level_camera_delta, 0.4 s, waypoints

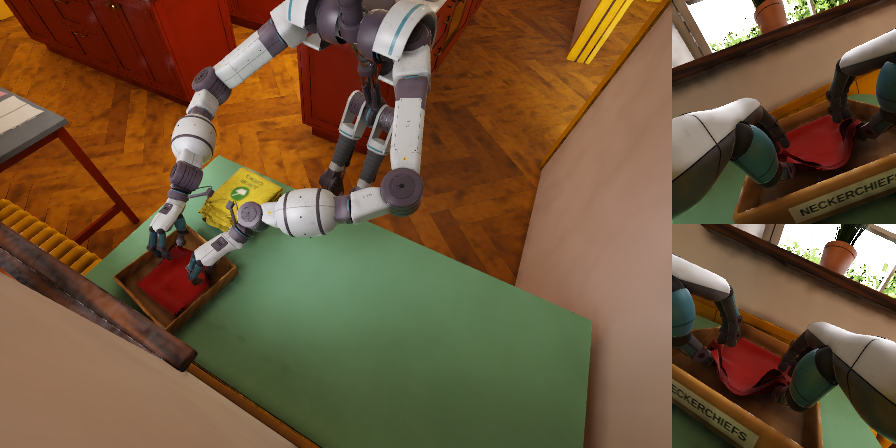R -515 925 533, -3 87 -49, -44 -45 -78, 28, tips 22 34 153, 30 82 154, 6 82 154. L -399 926 456, -43 87 -23, 53 45 72, 27, tips 22 -34 153, 30 -82 154, 6 -81 155. Base. Camera 974, 2 82 58, 100 -2 0

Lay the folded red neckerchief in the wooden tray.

R509484513500500500512t500492500i500508500m500508500 L509485514500500500512t500508500i500492500m500492500 B500500500
